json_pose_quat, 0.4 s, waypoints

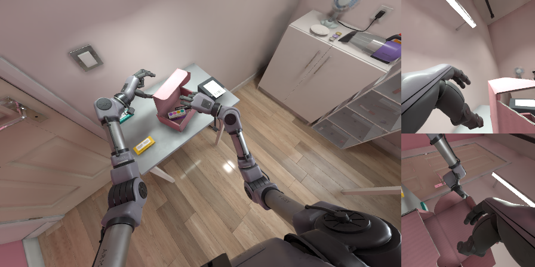R 619 -130 142, 77 37 -52, 20 64 74, 44, tips 15 15 124, 23 70 125, 5 79 125, -11 40 66, -27 38 59. L 741 -11 197, 25 -78 -57, -64 30 -71, 75, tips 16 0 125, 24 -90 126, 5 -90 125, -11 -40 66, -27 -38 59. Base. Camera 216 -25 668, 39 -17 -90, -41 -91 0
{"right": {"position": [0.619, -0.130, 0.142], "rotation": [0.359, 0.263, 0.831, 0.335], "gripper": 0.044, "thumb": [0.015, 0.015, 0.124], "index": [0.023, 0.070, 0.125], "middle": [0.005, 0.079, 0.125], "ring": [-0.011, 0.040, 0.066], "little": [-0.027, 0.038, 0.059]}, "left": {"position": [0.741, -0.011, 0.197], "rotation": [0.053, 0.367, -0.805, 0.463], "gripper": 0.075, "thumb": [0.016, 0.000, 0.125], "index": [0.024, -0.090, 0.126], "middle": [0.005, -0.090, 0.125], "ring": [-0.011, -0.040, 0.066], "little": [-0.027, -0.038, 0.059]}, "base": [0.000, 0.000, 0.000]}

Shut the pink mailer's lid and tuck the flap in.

{"right": {"position": [0.631, -0.178, 0.149], "rotation": [0.280, 0.350, 0.806, 0.387], "gripper": 0.020, "thumb": [0.015, 0.027, 0.124], "index": [0.022, 0.063, 0.125], "middle": [0.005, 0.067, 0.125], "little": [-0.027, 0.037, 0.060]}, "left": {"position": [0.713, 0.026, 0.203], "rotation": [0.150, 0.329, -0.769, 0.528], "gripper": 0.073, "thumb": [0.015, -0.003, 0.124], "ring": [-0.011, -0.041, 0.066]}}
